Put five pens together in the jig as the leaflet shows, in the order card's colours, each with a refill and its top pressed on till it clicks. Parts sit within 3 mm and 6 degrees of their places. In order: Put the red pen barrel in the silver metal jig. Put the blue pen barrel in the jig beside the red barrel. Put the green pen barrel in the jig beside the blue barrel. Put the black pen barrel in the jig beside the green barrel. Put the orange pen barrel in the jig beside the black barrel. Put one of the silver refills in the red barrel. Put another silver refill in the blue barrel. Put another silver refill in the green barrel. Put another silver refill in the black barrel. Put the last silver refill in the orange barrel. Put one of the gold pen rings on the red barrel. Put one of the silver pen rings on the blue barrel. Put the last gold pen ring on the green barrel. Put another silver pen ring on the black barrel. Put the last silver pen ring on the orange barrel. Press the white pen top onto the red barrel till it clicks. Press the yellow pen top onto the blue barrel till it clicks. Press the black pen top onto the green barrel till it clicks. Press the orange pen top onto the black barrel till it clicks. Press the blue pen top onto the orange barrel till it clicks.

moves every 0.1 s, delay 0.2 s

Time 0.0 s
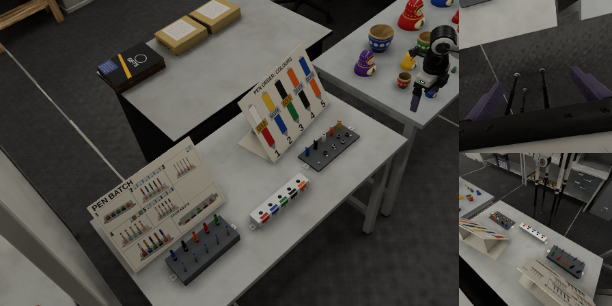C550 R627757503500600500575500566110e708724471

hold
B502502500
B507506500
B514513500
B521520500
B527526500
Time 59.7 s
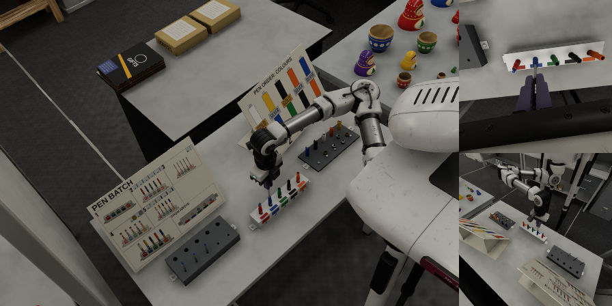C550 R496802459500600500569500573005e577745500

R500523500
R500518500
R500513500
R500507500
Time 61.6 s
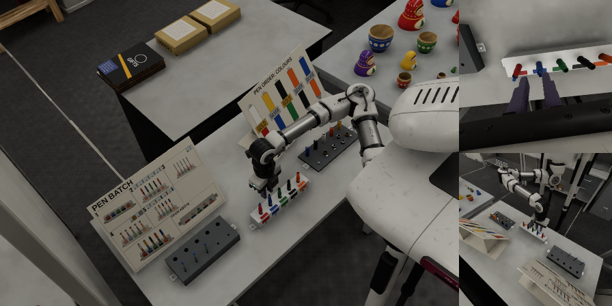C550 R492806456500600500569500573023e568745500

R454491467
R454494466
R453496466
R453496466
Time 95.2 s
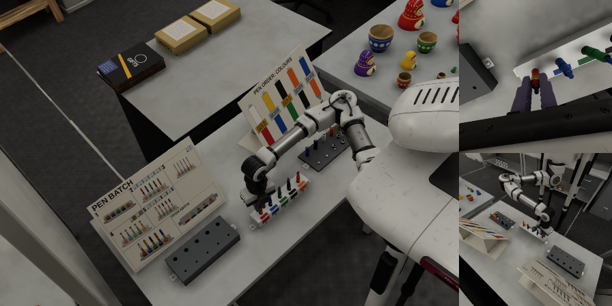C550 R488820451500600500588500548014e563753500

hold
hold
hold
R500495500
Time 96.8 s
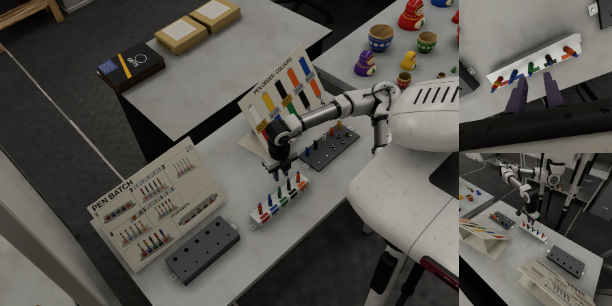C550 R512803474500600500588500548027e599747497

R541510536
R541509537
R541509537
R541509537
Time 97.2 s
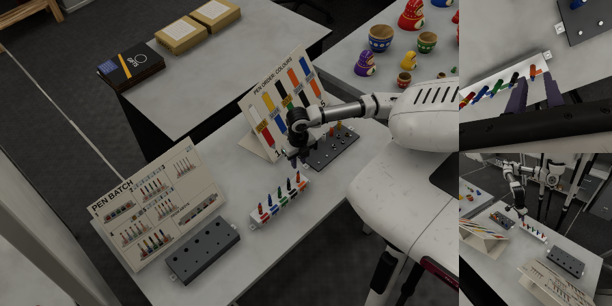C550 R528807490500600500588500548027e619751489

R541510536
R541509537
R541509536e520509482
R540510536499500499500e518508484
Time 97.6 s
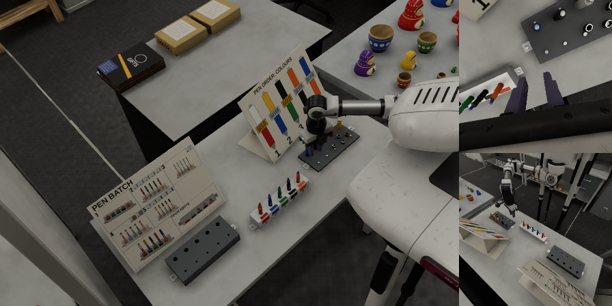C550 R547812507500600500588500548027e632753480

R540511536
R540514536
R539518535501501500500
R534523530
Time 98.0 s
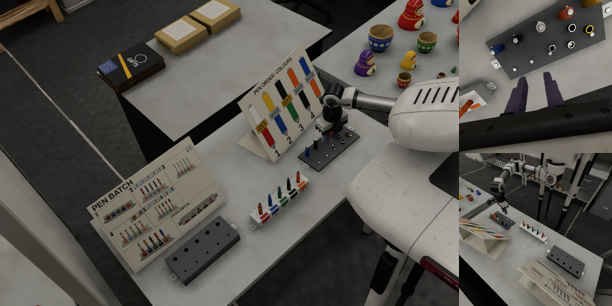C550 R561816521500600499588500548027e639756474

R526527524
R516527515
R508523508
R504515503
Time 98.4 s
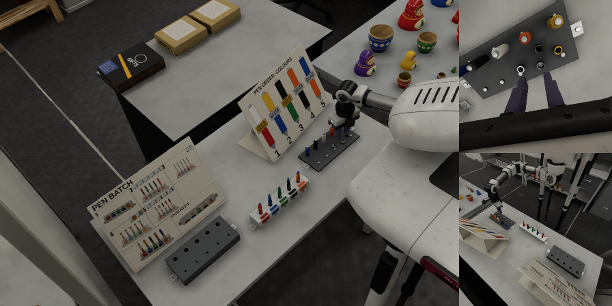C550 R572827531500600500588500548027e640761472

hold
R500501500500500500500
hold
hold
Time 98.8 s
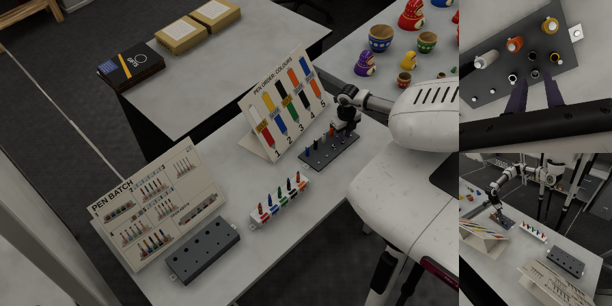C550 R573831532500600500588500548027e640762472

R499507501
R499514501
R500517501
R500514500e499511499
R500508500
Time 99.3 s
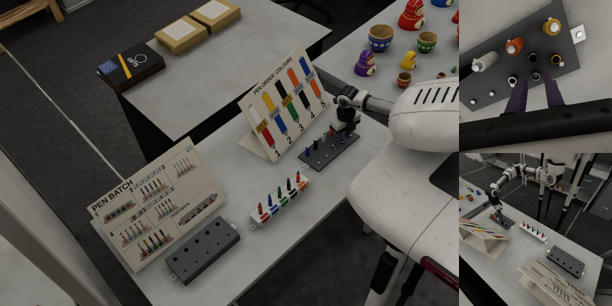C550 R573834532500600500588500548027e640764473

hold
hold
hold
R500500500500500500473
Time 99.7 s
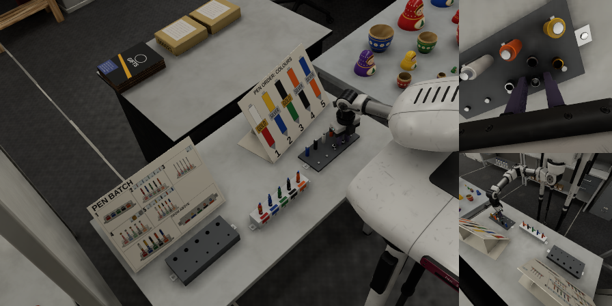C550 R573837533500600500588500548027e640766472

hold
hold
hold
hold
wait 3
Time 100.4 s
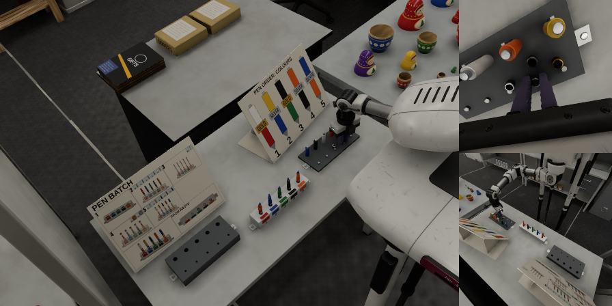C550 R573837533500600500588500548014e640766472

R499495500
R499486499
R495475495
R487466488
R477465480
R469469471
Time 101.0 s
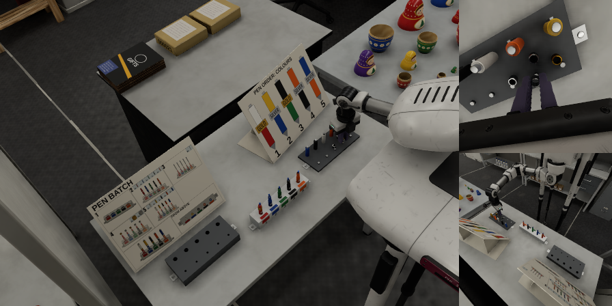C550 R572830531500600500588500548014e640762472

R463475466
R459480463e489492512
R458484463e485496515
R458486462e482496518
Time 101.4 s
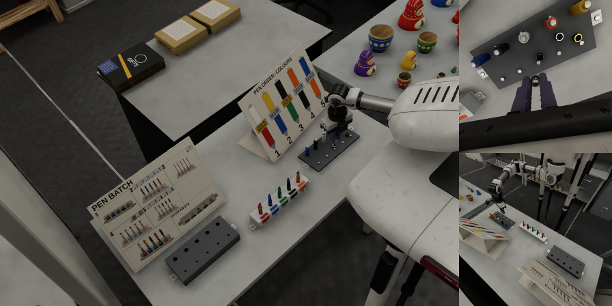C550 R557817517500600500588500548014e637756476

R458487462e479495520
R458488462
R458488462
R458487462
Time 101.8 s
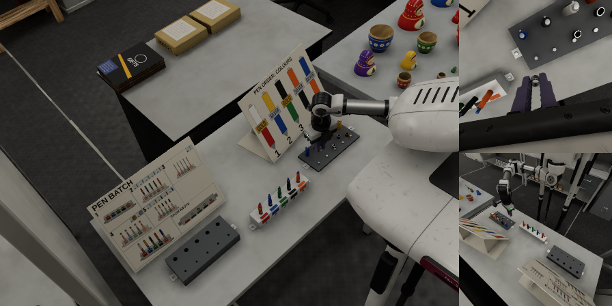C550 R542812502500600500588500548014e628754483

R457486462
R457487462
R458488461
R458488462500500501500
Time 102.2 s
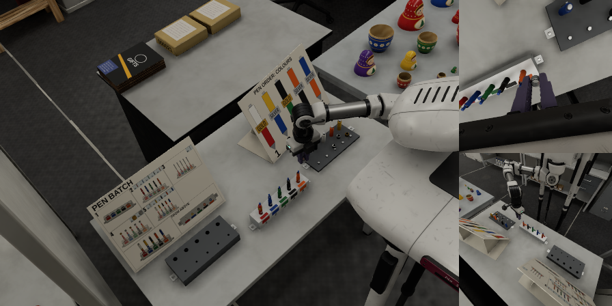C550 R525806486501600500588500548014e612750493

R458490462
R457495461
R462502465e447500510
R470511473
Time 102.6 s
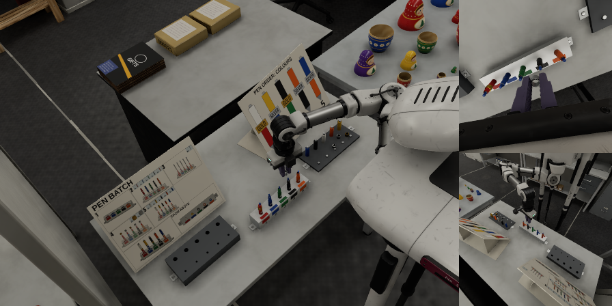C550 R508802470500600500588500548014e590745499

R480516483
R490516492
R497511497
R500506499
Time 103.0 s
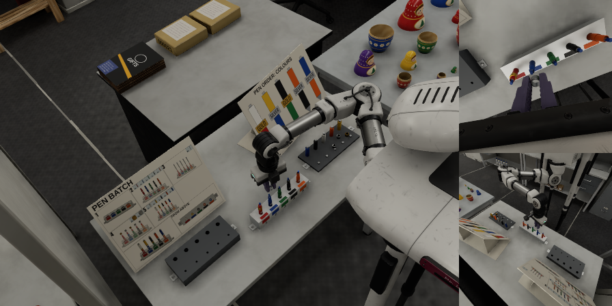C550 R496807459500600500588500548014e577748501

hold
hold
hold
R500504500
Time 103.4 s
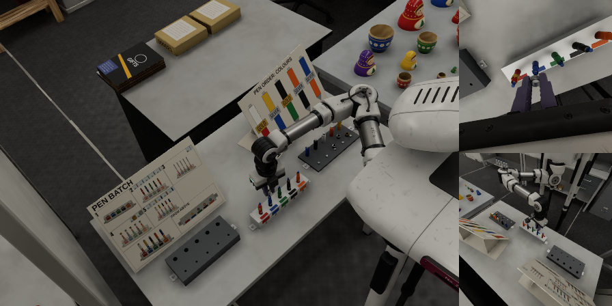C550 R496809459500600500588500548014e577749501

R500508501
R500511501
R500512500
R500512500
R500511500
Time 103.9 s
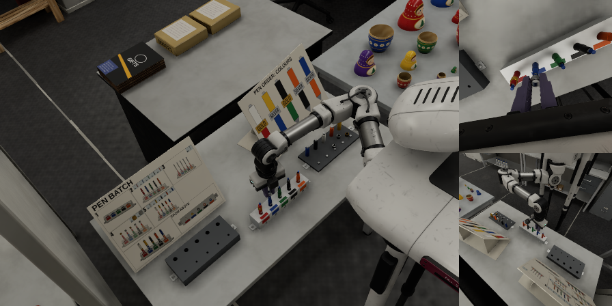C550 R497812459500600500588500548014e577751501

R500511500
R500511500
R500511499
R500510500
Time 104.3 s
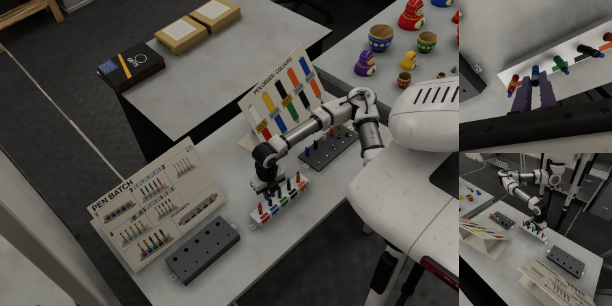C550 R496817459500600500588500548014e576753501

R500507500
hold
hold
hold
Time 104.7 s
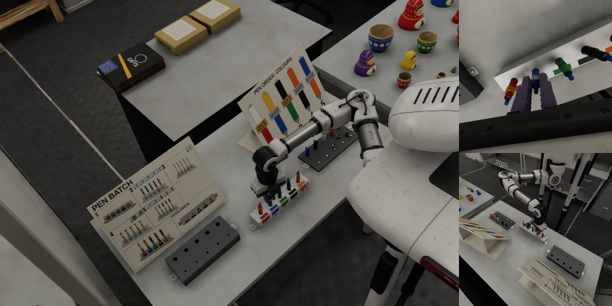C550 R497820459500600499588500548014e576754501

R500499500501500500513
hold
hold
hold
hold
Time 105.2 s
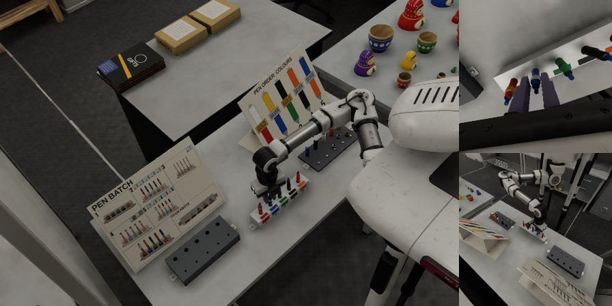C550 R497820459500600500588500548027e576754501

hold
R500495500
R500487500
R501474501
R503463503
R511460509499499500500
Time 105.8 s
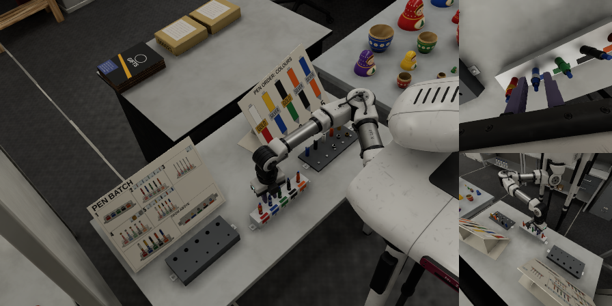C550 R497815459500600500588500548027e577751501

R521466519e529489495
R530479528
R536494534500499499500
R539504537500498499500
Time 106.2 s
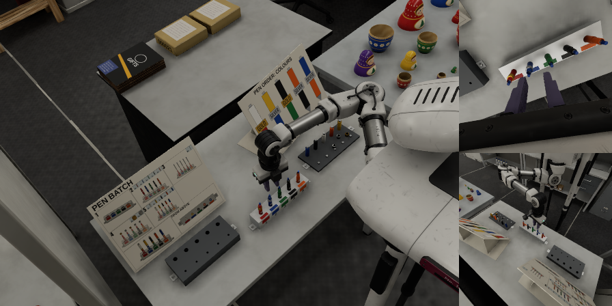C550 R502802464500600500587500548027e588746500

R540509538
R540510538500499500500
R540510538500499500500
R539509538
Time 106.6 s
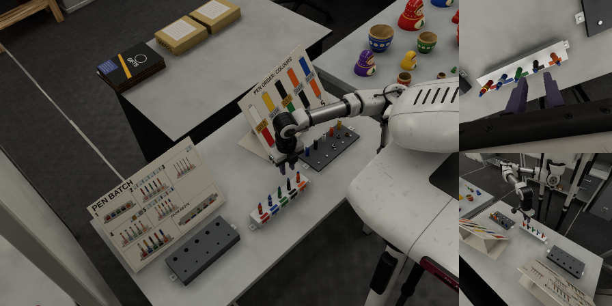C550 R518803480500600500587500550027e610749494

R539509538501498499500
R539510537
R540510537500499500500
R540509538500499500500
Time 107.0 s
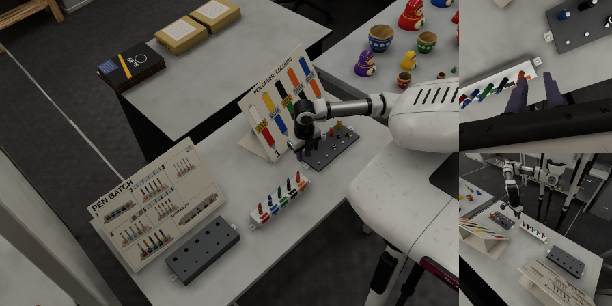C550 R534807496500600500585500552027e625752486

R539509538
R539509537500498499500
R539509537e515507487
R539510537500499500500
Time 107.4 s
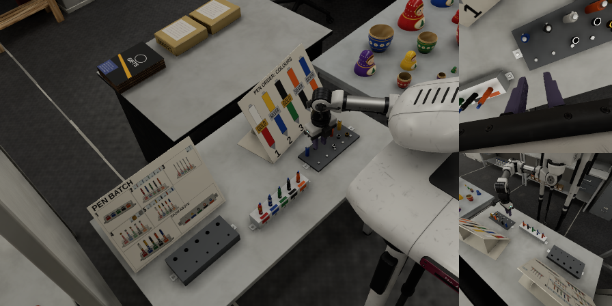C550 R550811512500600500585500553027e634754478

R539512537501499500500
R538514537
R537518536500499500500
R532523531500499500500
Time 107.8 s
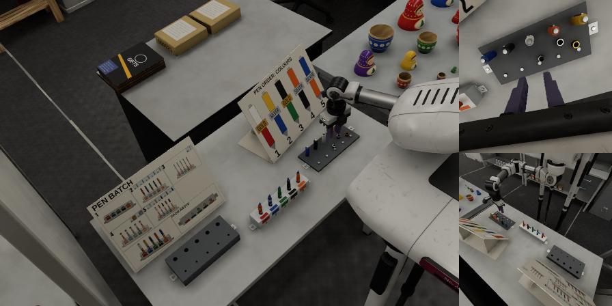C550 R566816528500600500583500555027e639757474

R526528524
R516527516501499499500
R508522508
R502515503
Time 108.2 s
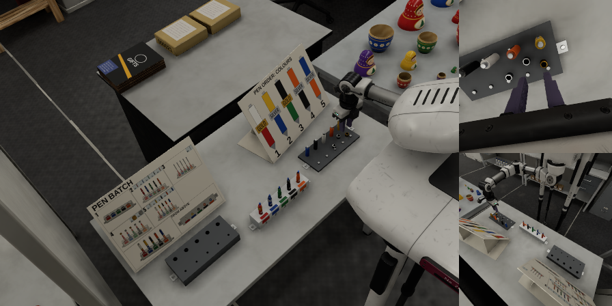C550 R578826541500600499583501556027e638762474

hold
R500501500
hold
hold
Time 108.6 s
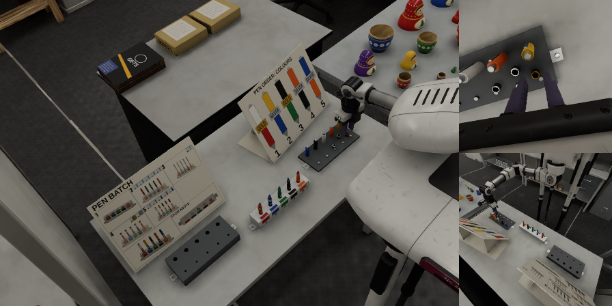C550 R579831542500600500582500557027e638764474

R500507500
R500514500
R500516500
R500514500
R500508500
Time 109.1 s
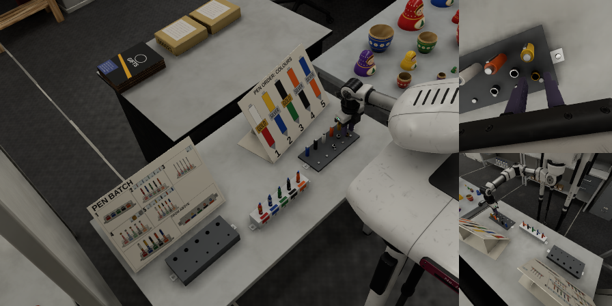C550 R579834542500600500582500557027e638765474

R500503500
hold
hold
R500500500500500500473
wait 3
